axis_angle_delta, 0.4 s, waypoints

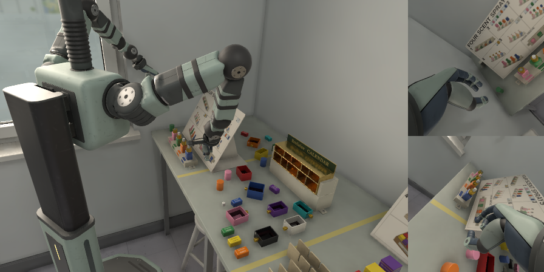R 373 -253 117, 0 0 -100, 73 68 0, 12, tips 14 22 91, 15 57 92, 5 36 62, -8 34 55. L 555 208 287, -1 0 -100, -86 50 0, 22, tips 12 -22 104, 20 -57 106, 5 -57 105, -8 -33 56. Base. Camera -420 -781 708, 74 50 -46, 57 -82 2

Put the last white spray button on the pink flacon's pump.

right position: -5.3 -9.1 -0.2; rotation: -0.03 0.02 1.00 10.1; gripper: 1.2; thumb: 0.0 0.0 0.0; index: 0.0 0.0 0.0; middle: 0.0 0.0 0.0; ring: 0.0 0.0 0.0
left position: 0.0 0.0 0.0; gripper: 2.2; thumb: 0.0 0.0 0.0; index: 0.0 0.0 0.0; middle: 0.0 0.0 0.0; ring: 0.0 0.0 0.0
base: 0.0 0.0 0.0
